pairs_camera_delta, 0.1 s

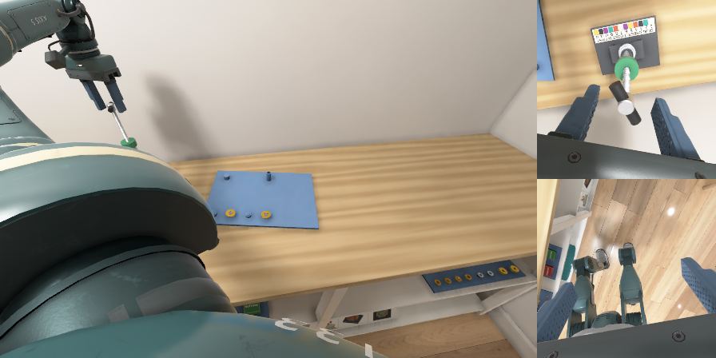R 377 106 121, 0 74 67, 69 48 -53, 110. L -422 -195 592, 1 74 67, -97 -16 19, 56. Base. Head 46 42. Camera 555, 0 -74 -67

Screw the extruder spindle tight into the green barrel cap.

R: position x=+0 y=+0 z=+0 | L: position x=+0 y=+0 z=+0 rotation rx=+0.0 ry=-0.4 rz=-0.3 | base forward=+0 left=+0 turn_left=+0.0 | head pan=-0.1 tilt=+0.0
